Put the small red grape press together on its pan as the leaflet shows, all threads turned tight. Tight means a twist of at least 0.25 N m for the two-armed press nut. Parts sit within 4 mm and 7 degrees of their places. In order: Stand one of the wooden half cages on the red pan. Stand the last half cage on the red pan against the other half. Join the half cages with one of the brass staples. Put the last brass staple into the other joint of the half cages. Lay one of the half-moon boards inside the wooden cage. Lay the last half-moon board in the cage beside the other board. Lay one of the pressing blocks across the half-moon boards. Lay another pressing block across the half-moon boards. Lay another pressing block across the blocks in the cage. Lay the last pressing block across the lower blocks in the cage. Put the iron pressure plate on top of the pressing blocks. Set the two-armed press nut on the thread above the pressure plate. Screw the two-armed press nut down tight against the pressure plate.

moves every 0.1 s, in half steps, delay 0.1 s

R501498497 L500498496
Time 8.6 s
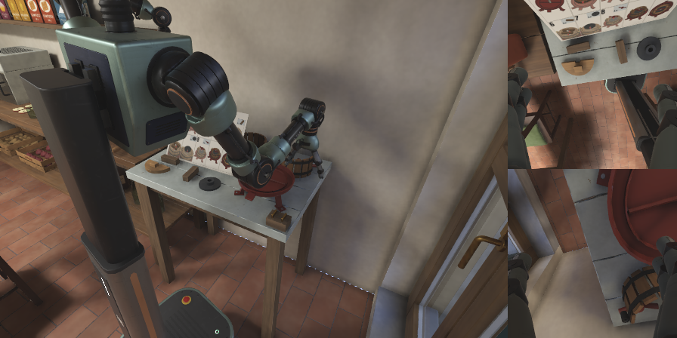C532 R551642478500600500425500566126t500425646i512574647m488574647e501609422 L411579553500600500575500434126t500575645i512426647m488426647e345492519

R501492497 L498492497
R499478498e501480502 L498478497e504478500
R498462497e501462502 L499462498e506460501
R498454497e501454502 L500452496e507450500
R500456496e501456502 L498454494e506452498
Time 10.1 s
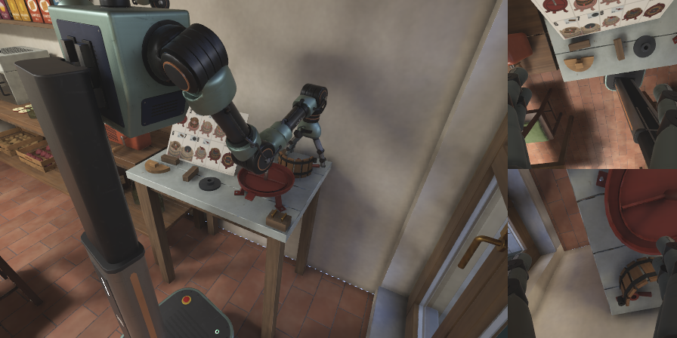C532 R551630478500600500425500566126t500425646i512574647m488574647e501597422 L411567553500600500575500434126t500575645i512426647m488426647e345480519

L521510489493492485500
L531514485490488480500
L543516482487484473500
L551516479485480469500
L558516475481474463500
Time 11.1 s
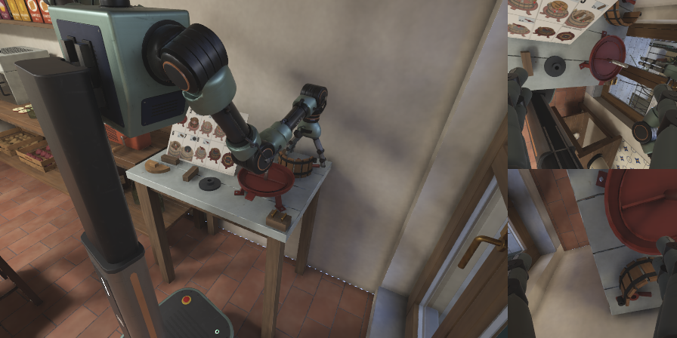C532 R551630478500600500425500566126t500425646i512574647m488574647e501597422 L439573545558580482577440478126t500575645i512426647m488426647e335501527

L567474497454452451500
L559470507450450452500
L550468515445448452500
L540468524441448452500
L527468535440448455500
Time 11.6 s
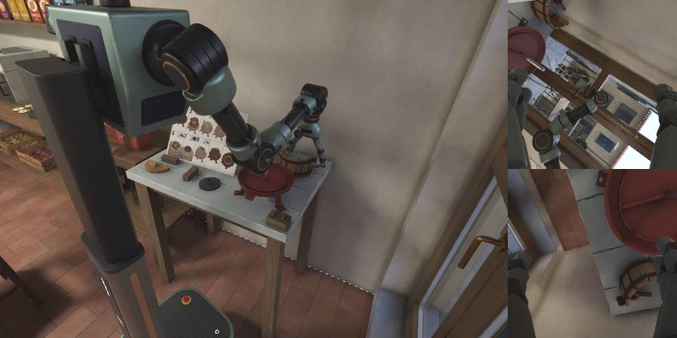C532 R551630478500600500425500566126t500425646i512574647m488574647e501597422 L456565548592538490539417540126t500575645i512426647m488426647e329524528

L515474542439448456500
L501482547437450457500
L491494549437450457500
L482502550437452462500
L477514546440456465500
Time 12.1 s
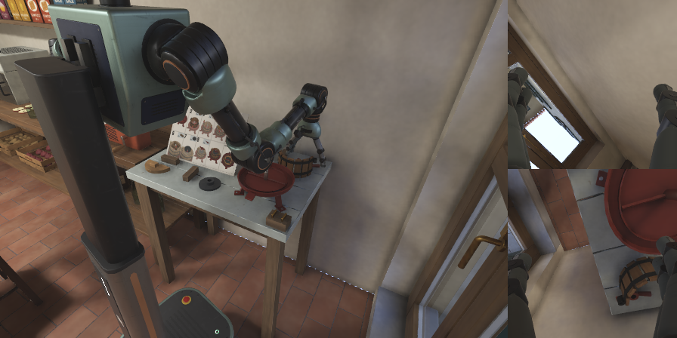C532 R551630478500600500425500566126t500425646i512574647m488574647e501596422 L459560562597503525480451585126t500575645i512426647m488426647e327551521

L473520543442460466500
L470528538446464468500
L468534532448466471500
L469536525453468475500
L470534517460472478500
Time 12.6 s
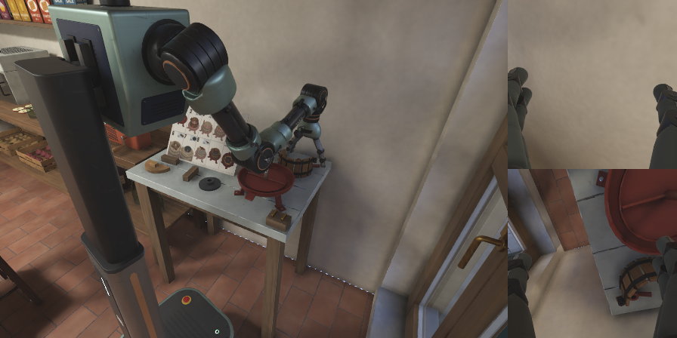C532 R551630478500600500425500566126t500425646i512574647m488574647e501597422 L450569574580498560441513580126t500575645i512426647m488426647e330573509

L474534512465476482500
L478530507471482485500
L483524504478486488500
L487518501483488492500
L491510501491494497500
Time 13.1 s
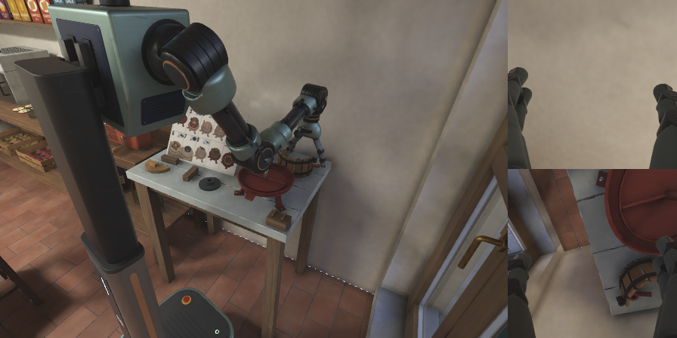C532 R551630478500600500425500566126t500425646i512574647m488574647e501597422 L445577577569504572433539563126t500575645i512426647m488426647e332581502

L496502498497498499500
hold
hold
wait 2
L497496495
L496494493
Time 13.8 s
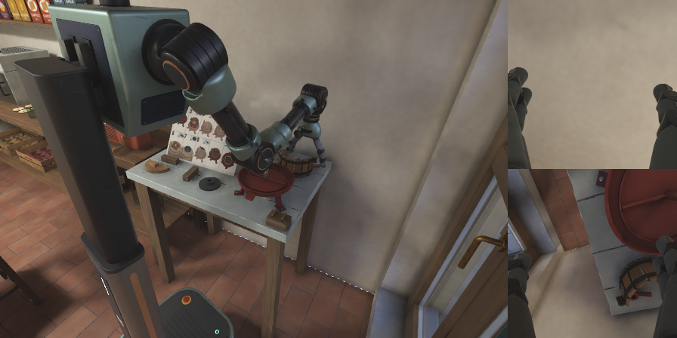C532 R551630478500600500425500566126t500425646i512574647m488574647e501597422 L445578577569505572432540561126t500575645i512426647m488426647e332581502

hold
L500496496
hold
hold
R501492497504500495500 Lt500495500i500505500m500505500
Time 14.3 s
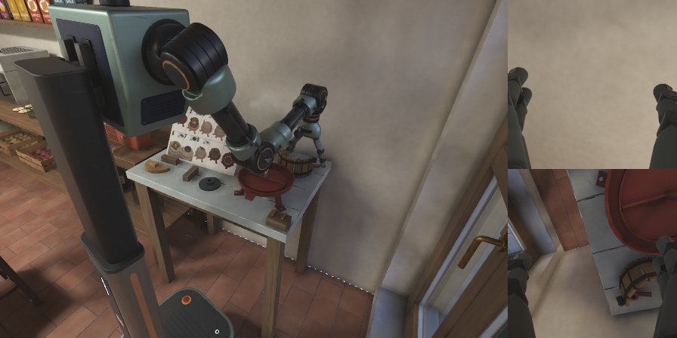C532 R551630478500600500425500566126t500425646i512574647m488574647e501597422 L444577577569505572432540561126t500575645i512426647m488426647e332580502

R502484496511500488500 Lt500488500i500512500m500512500
R505468492523498476500 Lt500488500i500512500m500512500
R507452488534498464500 Lt500490500i500511500m500511500
R512434485545498452500 Lt500493500i500511500m500511500
R515424486553496442500 Lt500495500i500511500m500511500
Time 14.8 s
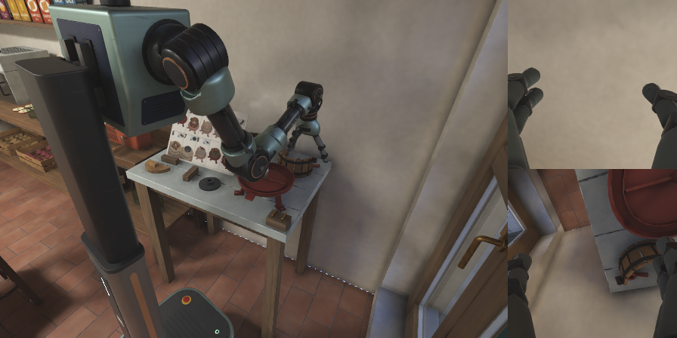C532 R553622478520596519425503566126t500425646i512574647m488574647e493603411 L445577577569505572432540562103t500561646i512441647m488441647e332580502

R516424487553496442500 Lt500495500i500511500m500511500
R514432489549498447500 Lt500494500i500511500m500511500
R512450492536498463500 Lt500492500i500511500m500511500
R507472496522498479500 Lt500491500i500511500m500511500
R503488498 Lt500491500i500512500m500512500
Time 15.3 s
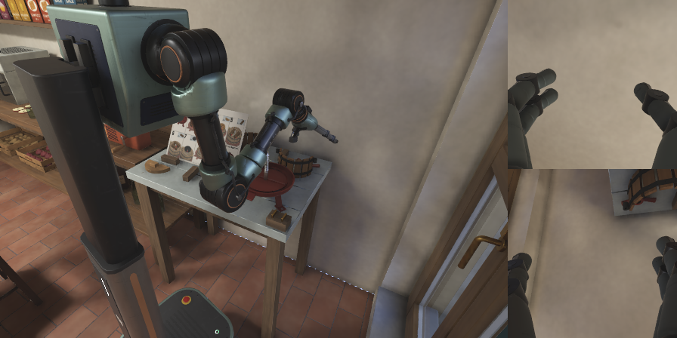C532 R557605476554565554425508566126t500425646i512574647m488574647e482608391 L444577577569505572432540562076t500551646i512458647m488458647e332580502

Lt500491500i500512500m500512500
Lt500492500i500512500m500512500
Lt500492500i500506500m500506500
Lt500489500i500505500m500505500
Lt500488500
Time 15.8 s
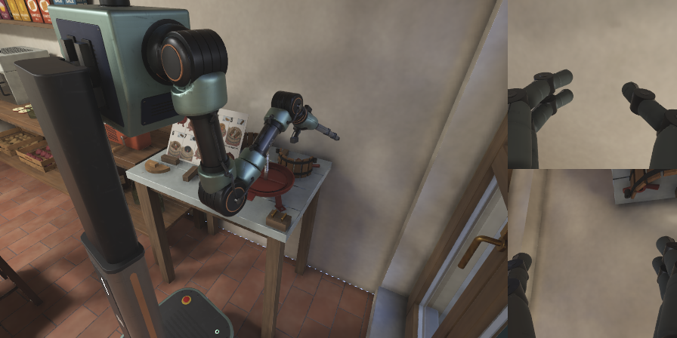C532 R557604476555562555425508566126t500425646i512574647m488574647e482608390 L445577577569505572432540561050t500540646i512473647m488473647e332580502

R500498496 Lt500498499i500503499m500503499
R501498494 Lt500492498i500508498m500508498
Lt500496499i500502499m500502499
Lt500490498i500505499m500505499
Lt500498501i500496501m500496501
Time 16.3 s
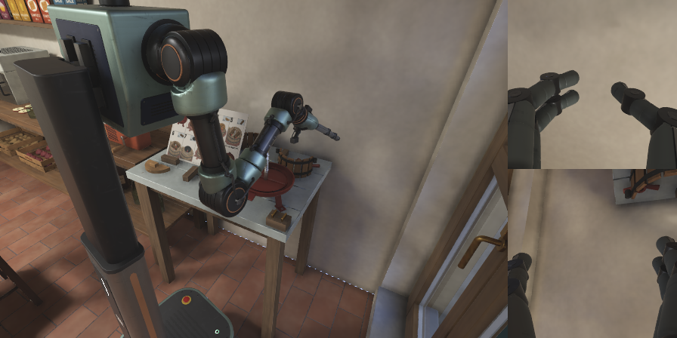C532 R557604476555562555425508566126t500425646i512574647m488574647e483608390 L445577577569505572432540562031t500527645i512479646m488479646e332580502

Lt500500501
Li500496501m500496501 B501501497
B504503486
R499500498 B509507471
B513511457
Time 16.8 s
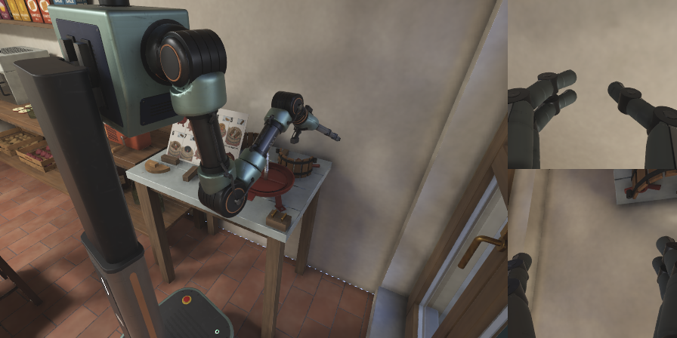C532 R558604474556562554426508567126t500425646i512574647m488574647e482608390 L447577577570505571433540563033t500525646i512476647m488476647e333580504

B517514444
B520515434
B522517428
B522517427
B522517427
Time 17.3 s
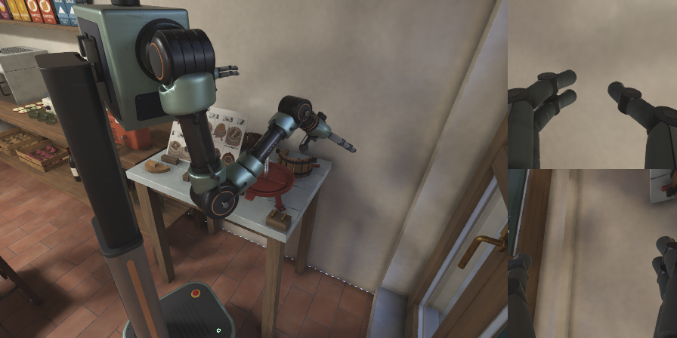C532 R569604453567562540444508582126t500425646i512574647m488574647e475608388 L485577579585505553450540576033t500525646i512475647m488475647e361581537

B521516430
B519514438
B515511451
B511509463
B506505479
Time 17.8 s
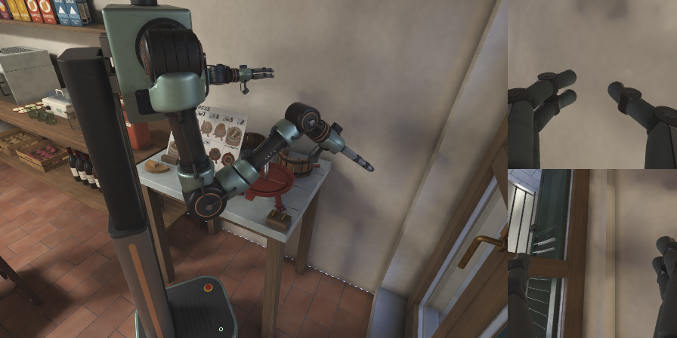C532 R575604432574562525463508592126t500425646i512574647m488574647e470608387 L520578572594505534467540585033t500525646i512475647m488475647e385580555

hold
hold
hold
hold
hold
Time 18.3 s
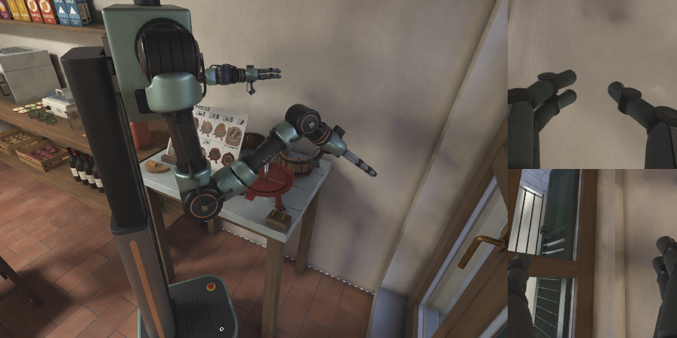C532 R575604427575562522466508594126t500425646i512574647m488574647e469608387 L525577569595505531470540587033t500525646i512475647m488475647e390580558

L499506503498494504500
L495514503497486509500
L489524505495476518500
L487536509492466524500
L486546511487458528500
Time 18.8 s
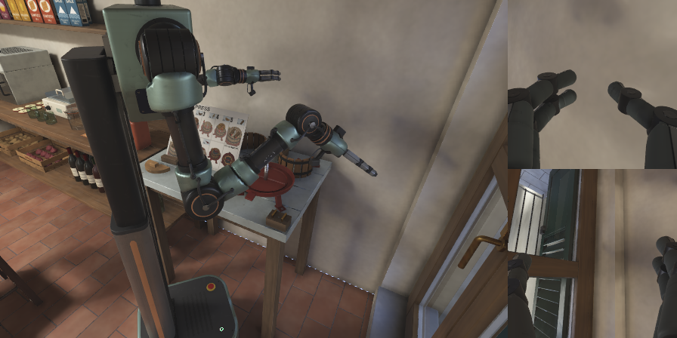C532 R576604428575562522466508594126t500425646i512574647m488574647e469608387 L524581572591512540459540582033t500525646i512475647m488475647e393587552

L487552513482454531500
L488564518475446535500
L487572520468440535500
L483582525461432535500
L479588530452426533500
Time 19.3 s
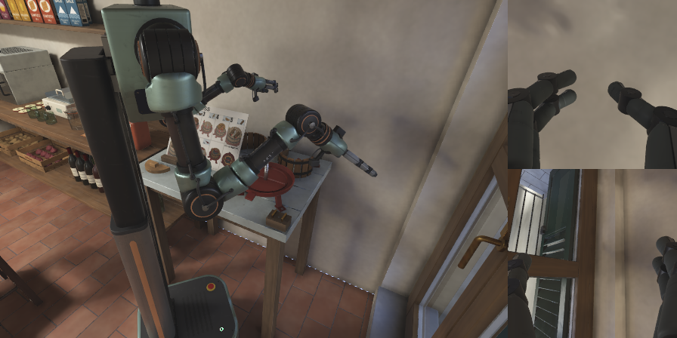C532 R576604427575562522466508594126t500425646i512574647m488574647e469608388 L520600577552550569415534539033t500525646i512475647m488475647e424607518

L478590533446424527500
L477592538445422521500
L475592542442422514500
L473594543439420506500
L472592542440422496500
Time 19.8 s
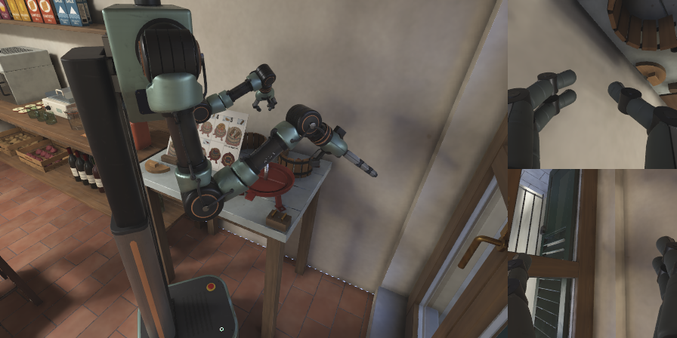C532 R576604427575562522466508594126t500425646i512574647m488574647e469608387 L514623585499585553407518469033t500525646i512475647m488475647e444601529

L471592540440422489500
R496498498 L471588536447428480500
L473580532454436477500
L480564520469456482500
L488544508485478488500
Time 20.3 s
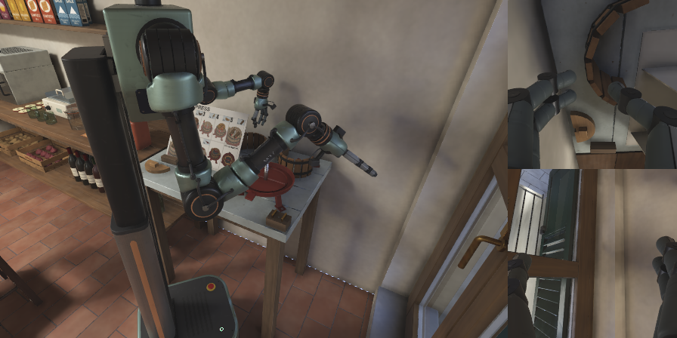C532 R576604427575562522466508594126t500425646i512574647m488574647e468608387 L507647594491600500449495414033t500525646i512475647m488475647e445589551

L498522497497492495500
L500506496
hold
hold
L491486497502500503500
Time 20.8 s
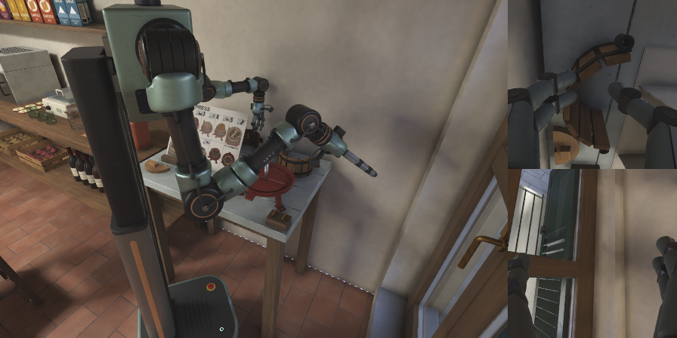C532 R576605427575562522466508594126t500425646i512574647m488574647e469608387 L506654595496600493458492410033t500525646i512475647m488475647e444588552

L480470491503496508500
L458446479507490519500
L440428474512482526500
L432430491514470517500
L435448518510460501500
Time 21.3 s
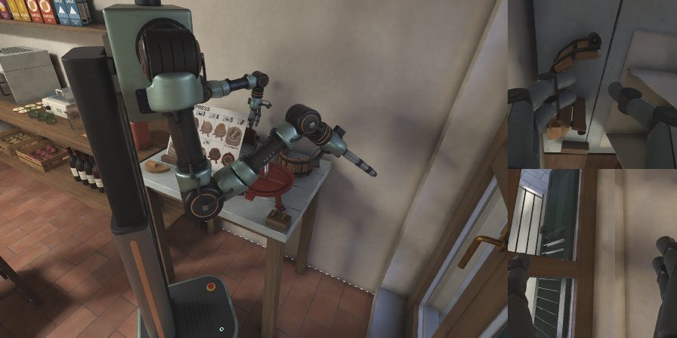C532 R576604427575562522466508594126t500425646i512574647m488574647e469608387 L499644592485599497465492407033t500525646i512475647m488475647e439590552

L459500550502460484500
L487548568493466474500
L503566560490476478500
L508560542491484487500
L505542518
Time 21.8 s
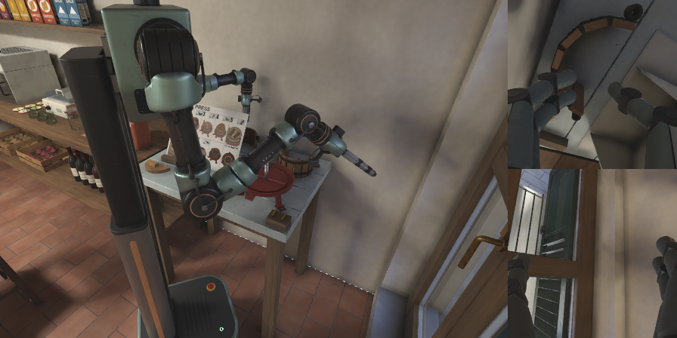C532 R575604428575562522466508594126t500425646i512574647m488574647e469608387 L491649605499600493497493400033t500525646i512475647m488475647e430585560

L501522502
L498506497
hold
hold
L499498498
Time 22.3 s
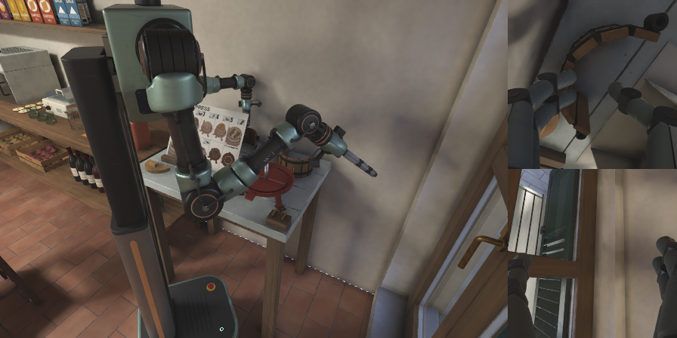C532 R576604427575562522466508594126t500425646i512574647m488574647e469608387 L491653607500600492498492400033t500525646i512475647m488475647e431585560

hold
hold
L502498496
hold
hold
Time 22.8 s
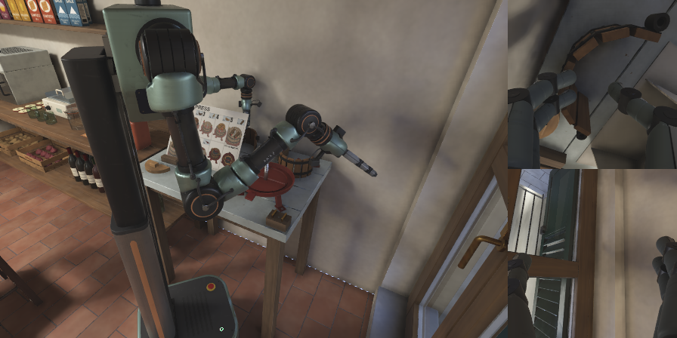C532 R576604427575562522466508594126t500425646i512574647m488574647e469608387 L492654607500600492498492400033t500525646i512475647m488475647e431585560

hold
L492484491501512502500
L486468483500528504500
L479448471503554508500
L482436461503576508500
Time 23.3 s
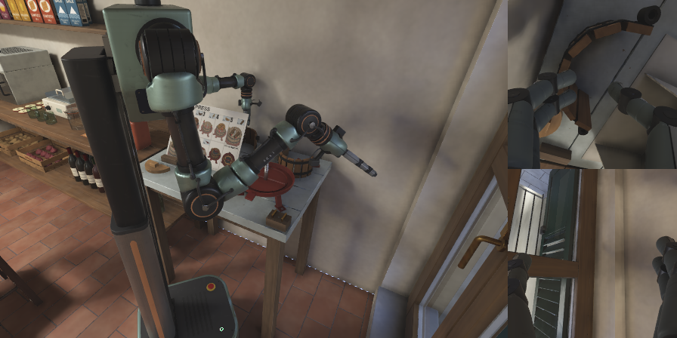C532 R576604427575562522466508594126t500425646i512574647m488574647e469608387 L490649605497600493484492402033t500525646i512475647m488475647e428585560

L510438460498592501500
L542458468494598494500
L562500489494596494500
L566536503496592498500
L553556509498574501500
